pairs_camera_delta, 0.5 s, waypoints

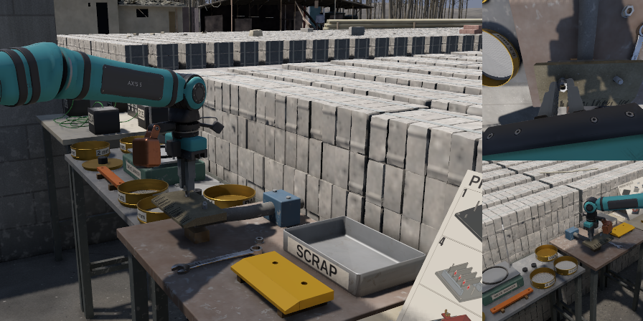R -131 57 1319, 1 97 25, 65 19 -74, 16. Camera 511, -1 -97 -25

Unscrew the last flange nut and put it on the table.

position x=+61 y=-32 z=+70 rotation rx=+0.0 ry=+47.3 rz=+12.4 grip=-16
